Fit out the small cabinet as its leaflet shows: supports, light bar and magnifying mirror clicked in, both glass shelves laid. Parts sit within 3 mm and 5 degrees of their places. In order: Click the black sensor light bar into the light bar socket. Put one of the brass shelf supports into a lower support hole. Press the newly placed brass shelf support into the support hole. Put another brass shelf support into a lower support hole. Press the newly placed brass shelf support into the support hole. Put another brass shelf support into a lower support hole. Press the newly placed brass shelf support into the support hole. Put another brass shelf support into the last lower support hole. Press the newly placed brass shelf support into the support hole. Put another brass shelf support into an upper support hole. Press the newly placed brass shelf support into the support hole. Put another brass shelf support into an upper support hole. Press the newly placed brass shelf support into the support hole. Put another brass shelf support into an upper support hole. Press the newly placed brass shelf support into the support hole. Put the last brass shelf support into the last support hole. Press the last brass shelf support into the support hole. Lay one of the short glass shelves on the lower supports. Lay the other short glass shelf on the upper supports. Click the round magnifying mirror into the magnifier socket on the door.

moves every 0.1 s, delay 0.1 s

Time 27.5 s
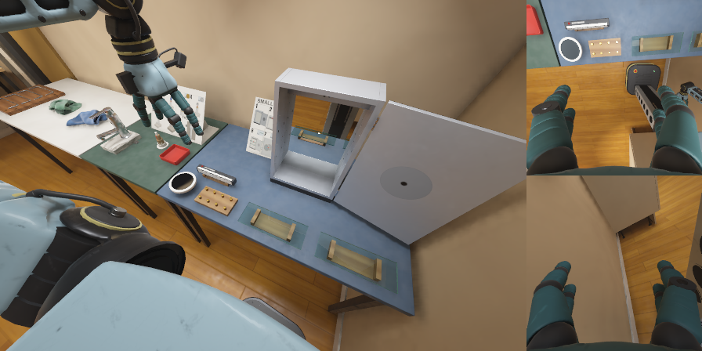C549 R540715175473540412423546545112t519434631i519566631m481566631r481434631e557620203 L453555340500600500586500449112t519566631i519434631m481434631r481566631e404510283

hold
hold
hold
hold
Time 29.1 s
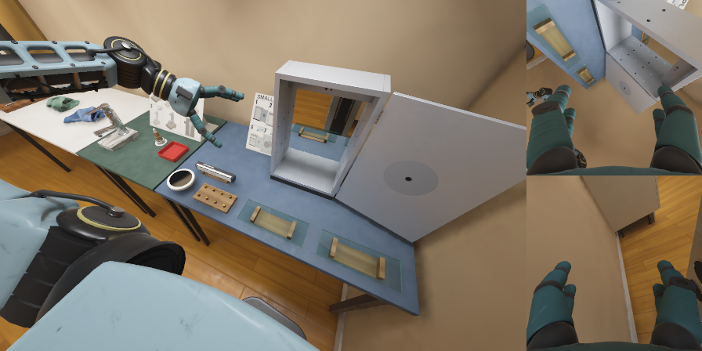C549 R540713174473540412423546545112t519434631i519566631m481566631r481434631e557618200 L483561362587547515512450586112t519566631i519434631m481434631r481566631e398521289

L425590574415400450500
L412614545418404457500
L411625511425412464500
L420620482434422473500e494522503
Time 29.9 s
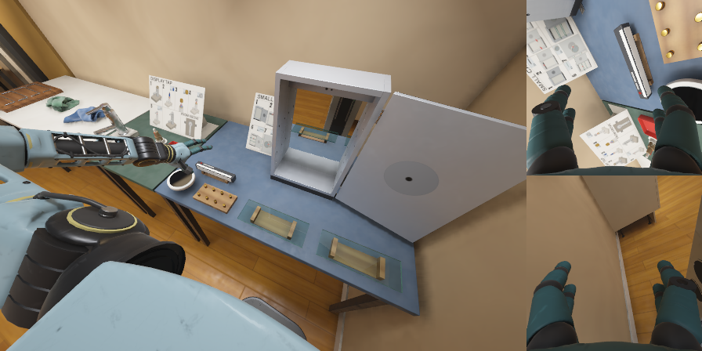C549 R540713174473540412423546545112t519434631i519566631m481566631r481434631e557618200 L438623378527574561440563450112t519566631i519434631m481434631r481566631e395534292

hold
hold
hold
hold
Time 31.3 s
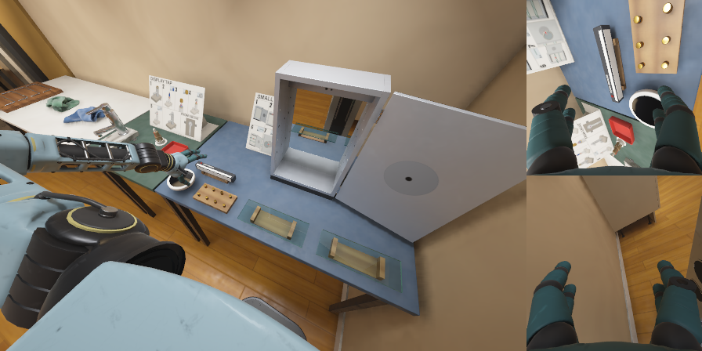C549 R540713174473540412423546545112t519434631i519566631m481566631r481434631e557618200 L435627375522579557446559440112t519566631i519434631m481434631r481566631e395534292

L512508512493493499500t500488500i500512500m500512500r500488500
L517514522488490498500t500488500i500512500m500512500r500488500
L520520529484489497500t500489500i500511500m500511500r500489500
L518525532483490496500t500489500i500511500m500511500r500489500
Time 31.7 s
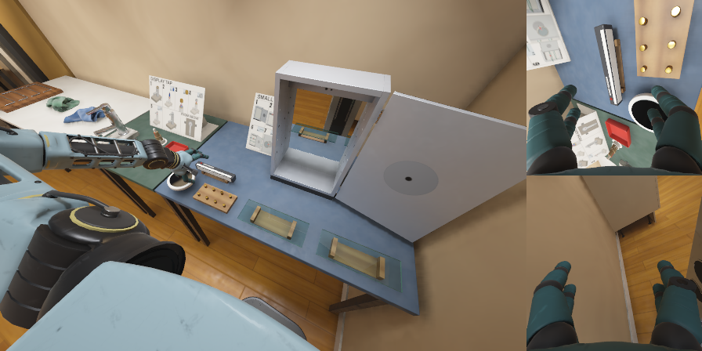C549 R540713174473540412423546545112t519434631i519566631m481566631r481434631e557618200 L439630380518584552452554431093t519554631i519445631m481445631r481555631e397542300

L516528531485493496500t500489500i500511500m500511500r500489500
L513530525490496497500t500489500i500511500m500511500r500489500
L510530518495498498500t500489500i500511500m500511500r500489500
L506522511t500496500i500510500m500510500r500490500
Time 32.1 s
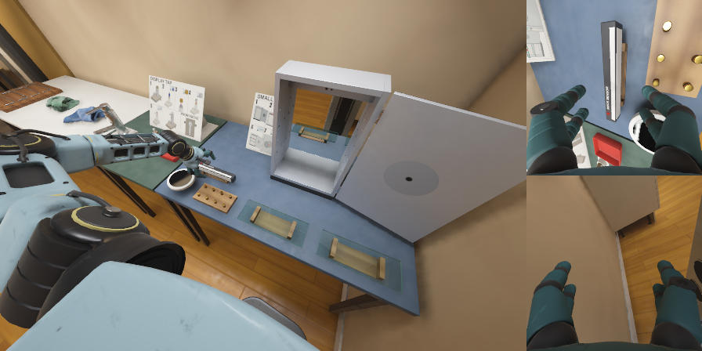C549 R540713174473540412423546545112t519434631i519566631m481566631r481434631e557618200 L444640389518590538460543419068t519541631i519457631m481457631r481543631e403556309

L503512505t500495500i500504500m500504500r500496500
Li500504500m500504500r500495500
Lt500490499i500514498m500514498r500486498
L500500499t500498500i500503500m500503500r500497500
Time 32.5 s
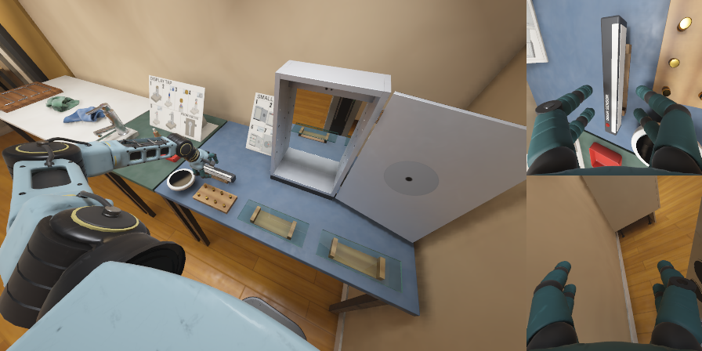C549 R540713174473540412423546545112t519434631i519566631m481566631r481434631e557618200 L445645392519591538460542418055t519535631i519464632m481464632r481536631e404559310

hold
hold
L500499499t500502500i500497500m500497500r500503500
L501502501
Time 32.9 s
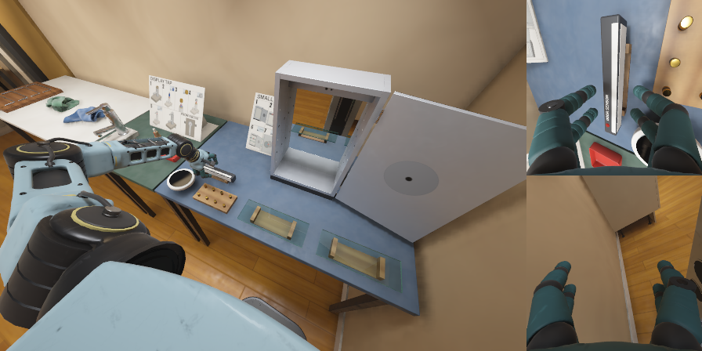C549 R540713174473540412423546544112t519434631i519566631m481566631r481434631e557618200 L445645392519591538461542419050t519533631i519467631m481467631r481533631e404560310

L503509504
L505517507499501500500
L507522508
L507523509
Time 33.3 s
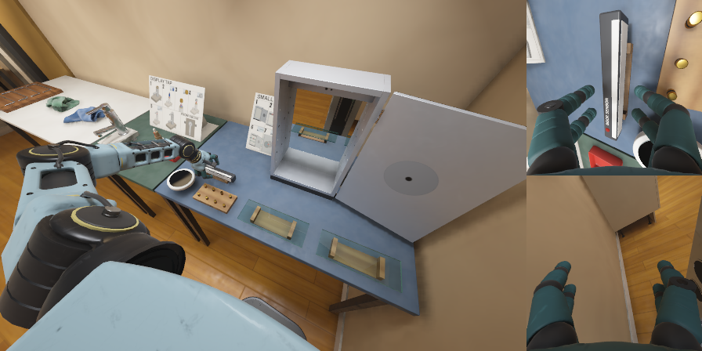C549 R540713174473540412423546545112t519434631i519566631m481566631r481434631e557618200 L446650394519591537460542418052t519534631i519466631m481466631r481534631e407564312

L507522508
L505517506
L503510503
hold
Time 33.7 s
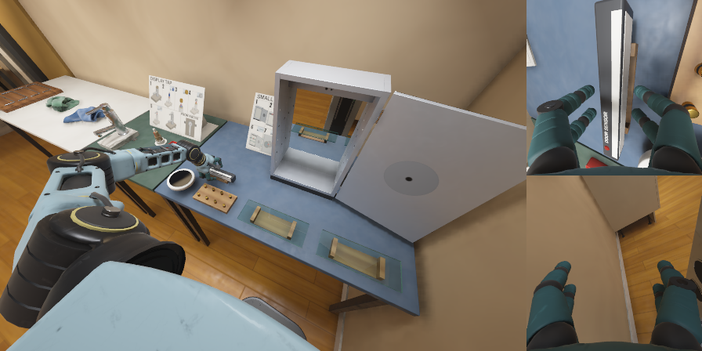C549 R540713174473540412423546545112t519434631i519566631m481566631r481434631e557618200 L448657396519591537460542418052t519534631i519466631m481466631r481534631e411570314

hold
hold
Lt500495500i500505500m500505500r500495500
hold
Lt500495500i500505500m500505500r500495500
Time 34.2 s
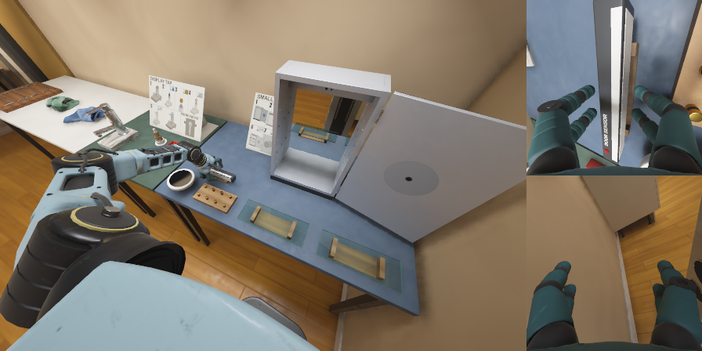C549 R540713174473540412423546544112t519434631i519566631m481566631r481434631e557618200 L448657397519591537460542418046t519531631i519469631m481469631r481531631e411570314

Lt500495500i500505500m500505500r500495500
Lt500495500i500505500m500505500r500495500
Lt500495500i500505500m500505500r500495500
Lt500494500i500506500m500506500r500495500
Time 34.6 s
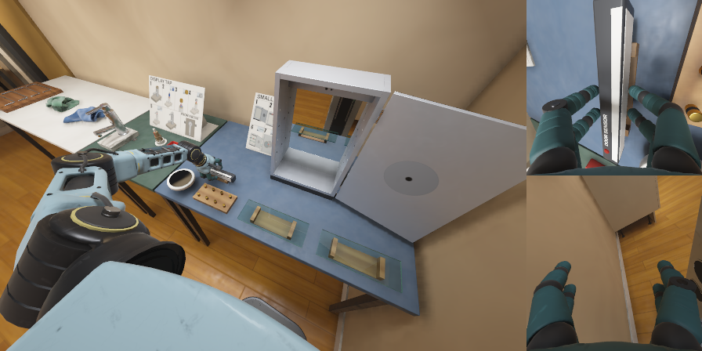C549 R540713174473540412423546544112t519434631i519566631m481566631r481434631e557618200 L448657397519591537460542418035t519525631i519474631m481474631r481526631e411570314

Lt500494500i500506500m500506500r500494500
Lt500499500i500501500m500502500r500494500
Lt500492497i500513496m500513496r500488496
Lt500476489i500536482m500536482r500466483
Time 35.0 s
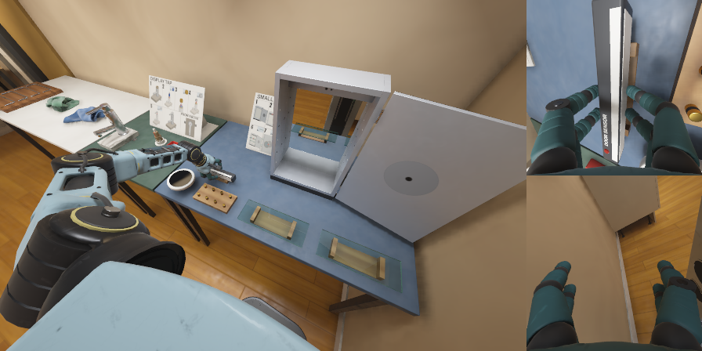C549 R540713174473540412423546544112t519434631i519566631m481566631r481434631e557618200 L448657397519591537460542418030t519522631i519476632m481476632r481523632e411570314

Lt500464479i500551463m500551463r500451464
L500497499t500462476i500552457m500552457r500449457
L501490499i500551458m500550458
L503482499501500498500i500550459m500550459
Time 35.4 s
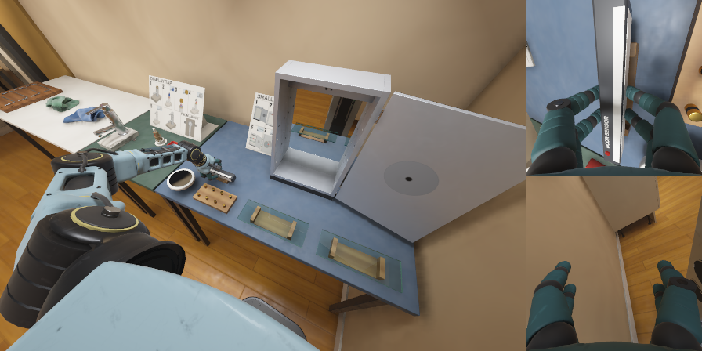C549 R540713174473540412423546544112t519434631i519566631m481566631r481434631e557618200 L448656397519591537460542418024t519520630i519480630m481480630r481521631e411569314

L507478500503501496500
L513479500505502492500
L521480502507504488500
L528481503509505485500
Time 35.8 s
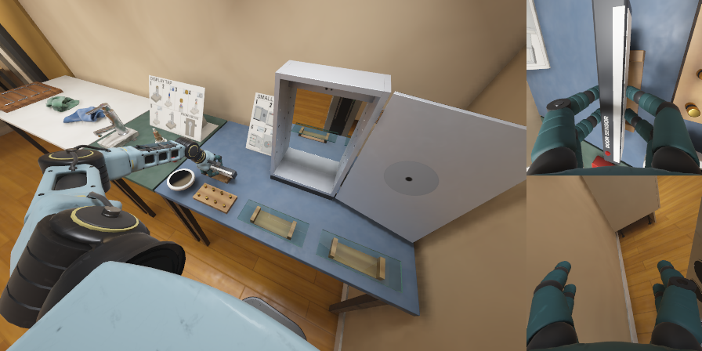C549 R540713174473540412423546544112t519434631i519566631m481566631r481434631e557618200 L452650397526587541462548421024t519520630i519479630m481480630r481520631e409566313

L534481503511505482500
L537480501513505481500
L540477499514505480500
L541475497515504480500
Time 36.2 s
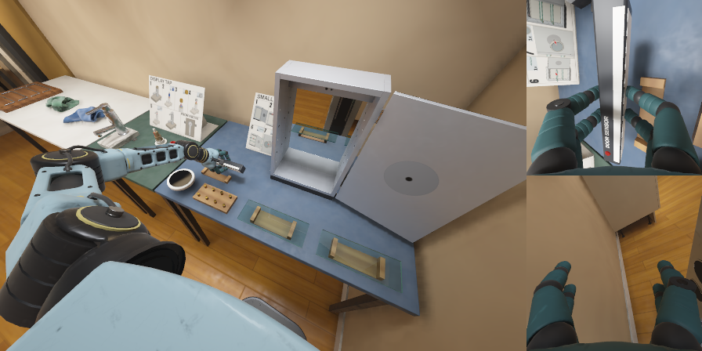C549 R540713174473540412423546544112t519434631i519566631m481566631r481434631e557618200 L464643398547574549469565431024t519520630i519479630m481480630r481520631e407566311

L544471494516504481500
L547467490517503482500
L550462486517502483500
L551459482517500484500
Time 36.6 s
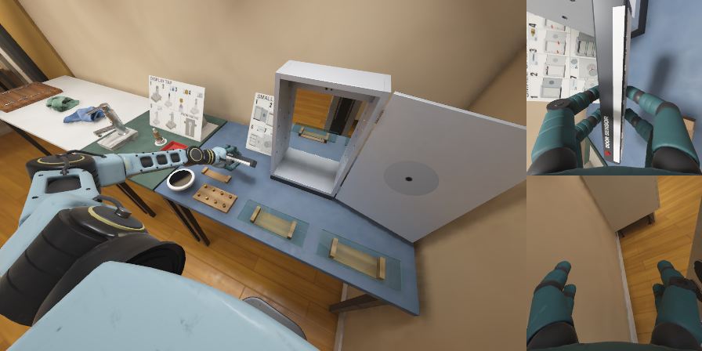C549 R540713174473540412423546544112t519434631i519566631m481566631r481434631e557618200 L480633396562552559483582445024t519520630i519479630m481480630r481520631e406567309

L552456479517499486500
L551454476518498488500
L550453473517497490500
L548453471516496492500
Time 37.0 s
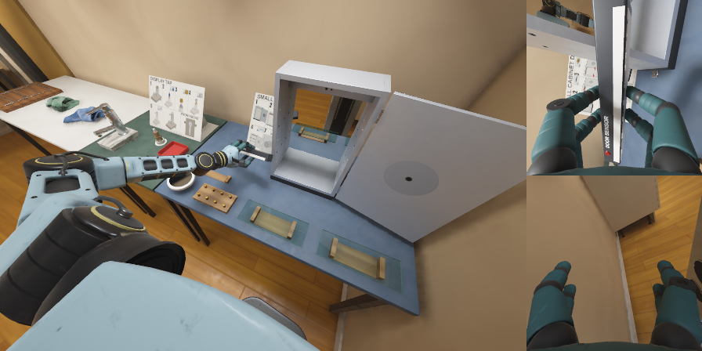C549 R540713174473540412423546544112t519434631i519566631m481566631r481434631e557618200 L496617389567530568497593463024t519520630i519480630m481480630r481521631e406566310

L546452471516496493500
L545452472517495493500
L544451472517494493500
L543449472518493494500
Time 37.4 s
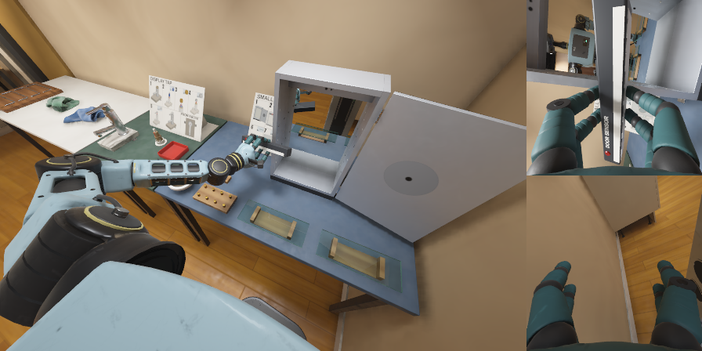C549 R540713174473540412423546544112t519434631i519566631m481566631r481434631e557618200 L511601380564511576506598481024t519520630i519480630m481480630r481521631e409571312

L542448472518492494500e526534507
L541447473518492495500
L540446474519491495500
L539445476520490495500
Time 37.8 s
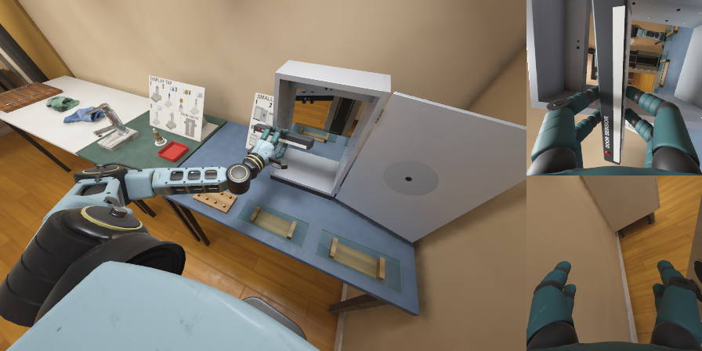C549 R540713174473540412423546544112t519434631i519566631m481566631r481434631e557618200 L525584371557490582513599502024t519520630i519480630m481480630r481521631e419582314

L538444478520488496500
L537445482519488496500
L534453490516490497500
L530463500513492498500
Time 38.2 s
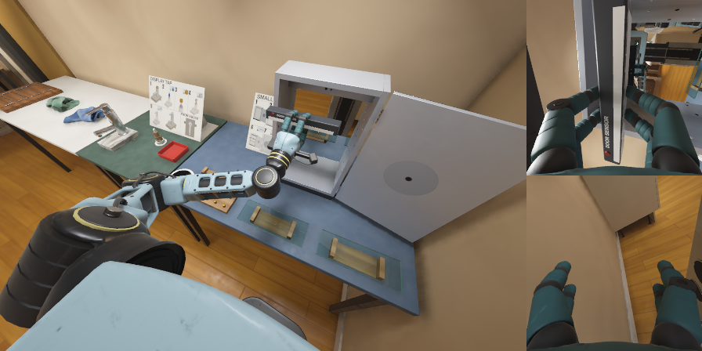C549 R539713174473540412423546544112t519434631i519566631m481566631r481434631e557618200 L537565366544470584516595525024t519520630i519480630m481480630r481521631e437592317

L524476511
L518487519504498499500
L511494517
L506498510
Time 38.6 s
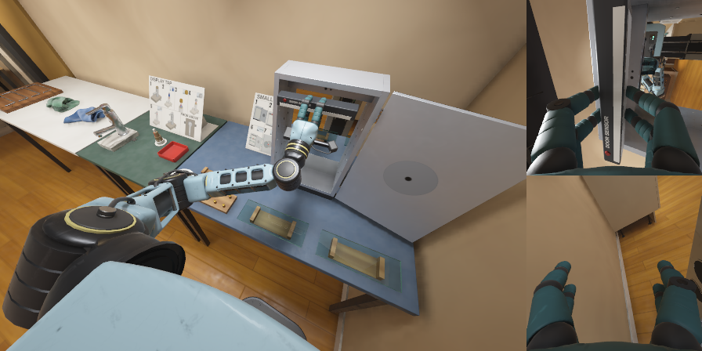C549 R539713174473540412423546544112t519434631i519566631m481566631r481434631e556618200 L544559370540463584516593533024t519520630i519480630m481480630r481521631e447592320

hold
hold
hold
hold
hold
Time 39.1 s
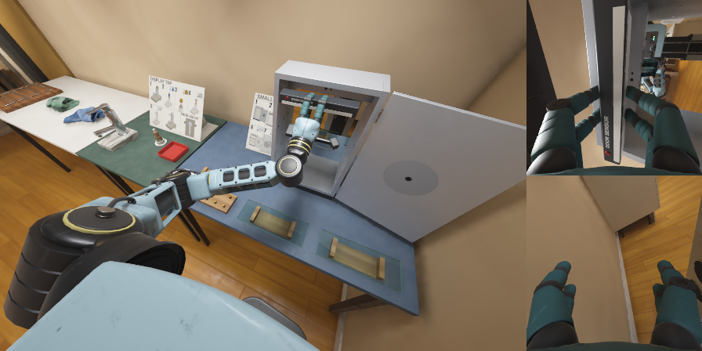C549 R539713174473540412423546544112t519434631i519566631m481566631r481434631e557618200 L545559371540464584516593533024t519520630i519480630m481480630r481521631e447592320

L499499499
L498500499
hold
Lt500464478r500450456
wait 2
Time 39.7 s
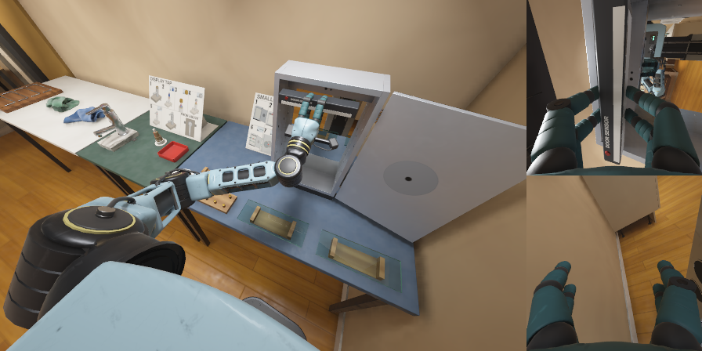C549 R539713174473540412423546545112t519434631i519566631m481566631r481434631e557618200 L544559371540464584516593533024t519520630i519480630m481480630r481520630e447592320

L507500507501500500500
L515502516502500500500
L521503525
L523503530501501501500e523493508
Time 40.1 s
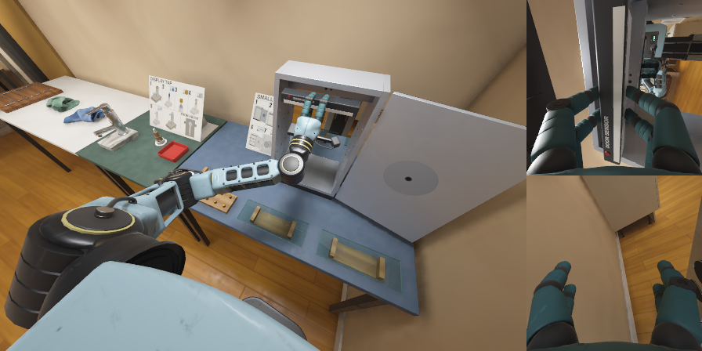C549 R539713174473540412423546544112t519434631i519566631m481566631r481434631e557618200 L548560376540462583516593534024t519520630i519480630m481480630r481520630e451592321

L520501530499501502500e521491508
L516499527e518490508
L511498521498500501500
L507498516498500501500
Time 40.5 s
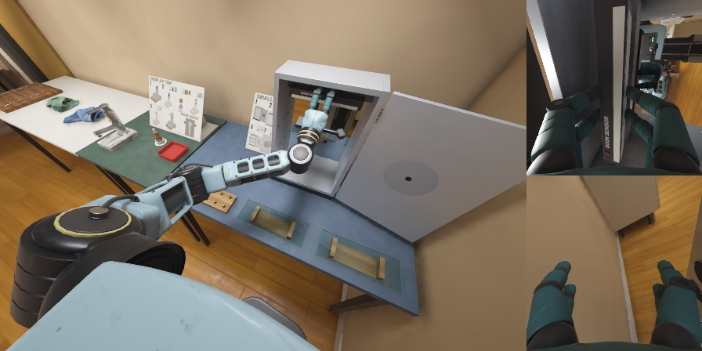C549 R539713174473540412423546545112t519434631i519566631m481566631r481434631e556618200 L554560385541464583515593533024t519520630i519480630m481480630r481520630e457589323

L505498512498500501500
L503498509498500501500
L502498506
hold
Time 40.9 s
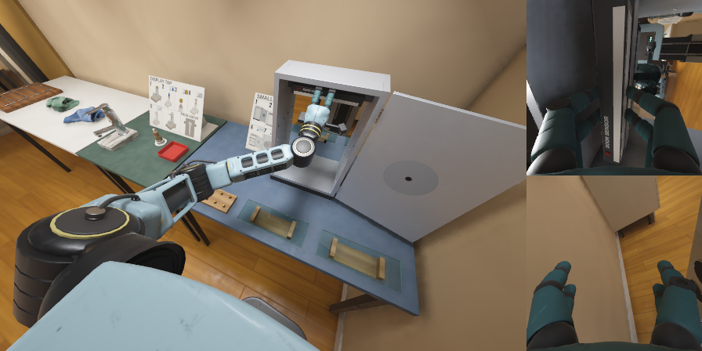C549 R539713174473540412423546545112t519434631i519566631m481566631r481434631e556618200 L556560389542466584514594531024t519520630i519480630m481480630r481520630e460588324

L500499501
hold
hold
L501499503
L503499507
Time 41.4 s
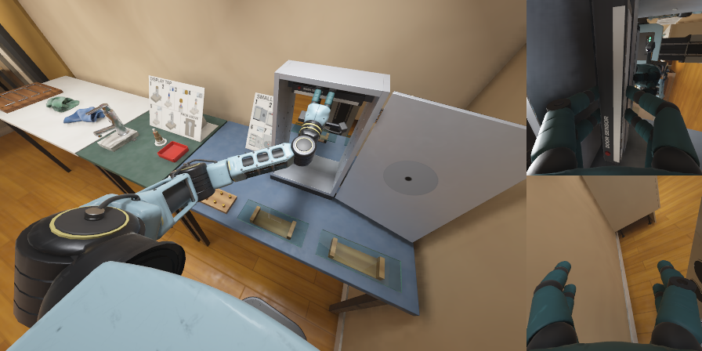C549 R539713174473540412423546545112t519434631i519566631m481566631r481434631e556618200 L556560390542466584514594531024t519520630i519480630m481480630r481520630e460588324

L505499511
L505500513
L507500517
L508500519t500464477m500550458r500450458
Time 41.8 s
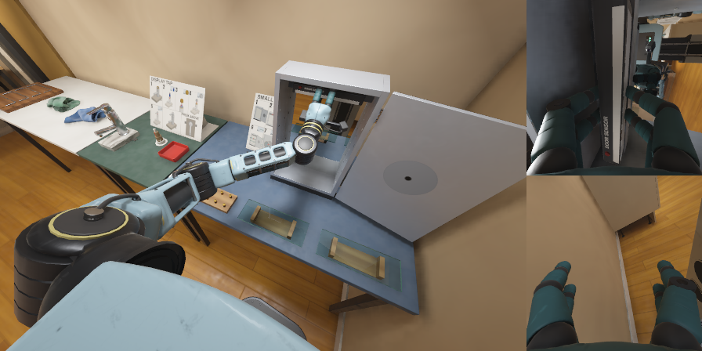C549 R540714175473541413423546545112t519434631i519566631m481566631r481434631e558618202 L558560392542466584514594531024t519519630i519479630m481480630r481520630e463587325

L505500514
L502500507
L499500501
L497500496
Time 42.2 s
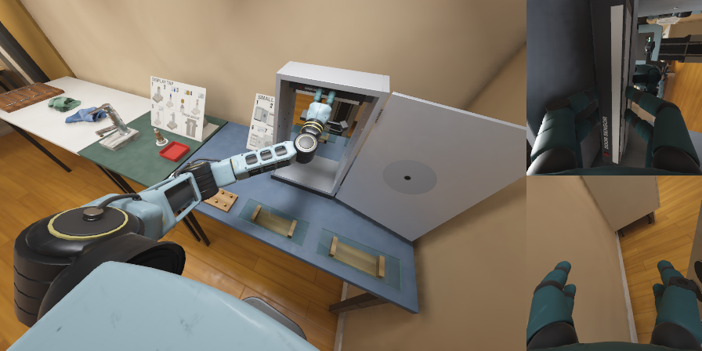C549 R540713176473541413423546545112t519434631i519566631m481566631r481434631e558618202 L558560393542467584514594530024t519519629i519479630m481479630r481519630e463588326

L497500495
L497500495
hold
hold
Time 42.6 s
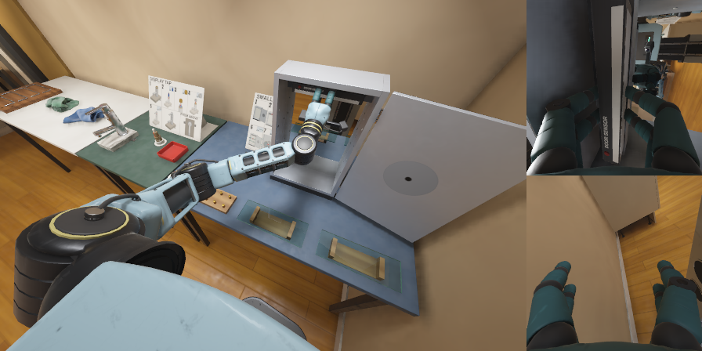C549 R539713174473540412423546544112t519434631i519566631m481566631r481434631e556618200 L557560390542467585514594530024t519519629i519479630m481479630r481520630e460588323

hold
Lt500480491i500532484m500531484r500470484
Lt500499500i500499500m500499500r500499500
Lt500502500i500498500m500498500r500502500
Lt500503500i500497500m500497500r500503500
hold
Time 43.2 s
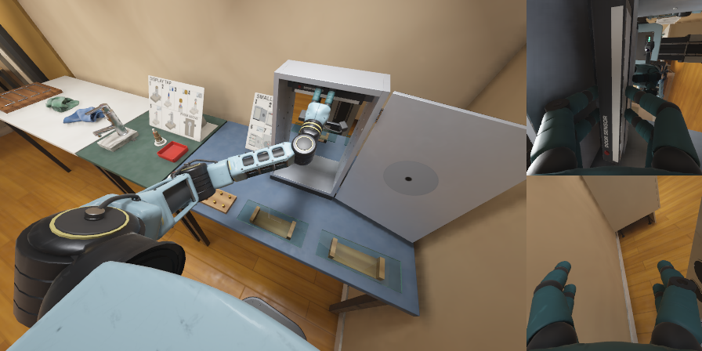C549 R539713174473540412423546544112t519434631i519566631m481566631r481434631e556618199 L556560390542467584514594530029t519521629i519476631m481476631r481522630e460588323

hold
hold
L500501499
L498502495
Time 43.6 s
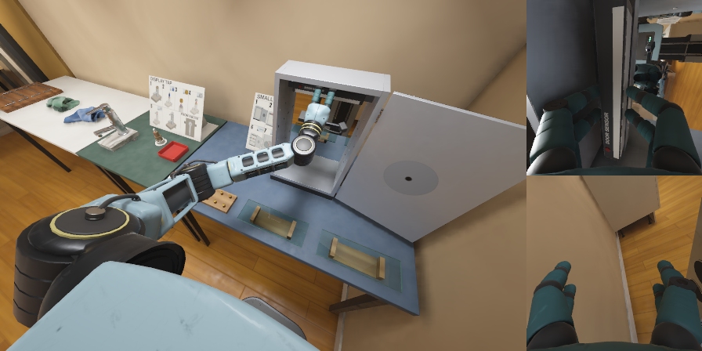C549 R539713174473540412423546545112t519434631i519566631m481566631r481434631e557618200 L556560390542466584514594531032t519523629i519475631m481475631r481523630e460588323

L495503489
L491504480
L487505473i500502499
L483507468r500501500e479507494
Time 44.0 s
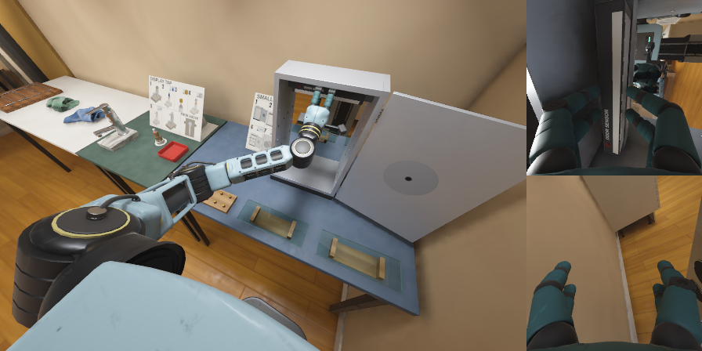C549 R539713174473540412423546545112t519434631i519566631m481566631r481434631e556618200 L555561386542466584514594531033t519523629i519474631m481474631r481523630e457590322

L479509464t500502501i500499500m500499500r500502500e475507493
L478511465t500503501r500503500
L479510468i500498501r500503501
L484508477t500502501
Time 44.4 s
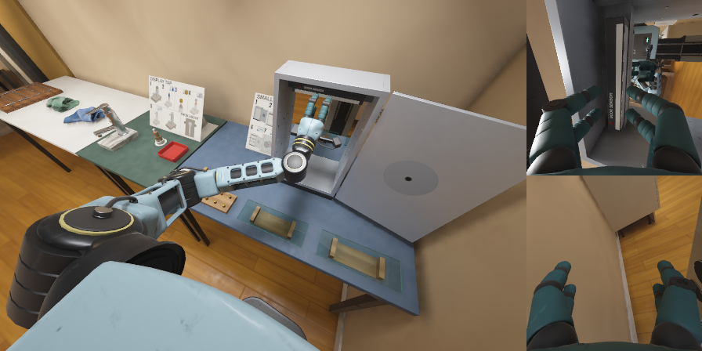C549 R539713174473540412423546545112t519434631i519566631m481566631r481434631e557618200 L548565375542467584514594531035t519525630i519474630m481474631r481525630e448593320

L491504486t500502501
hold
Lm500499500
hold
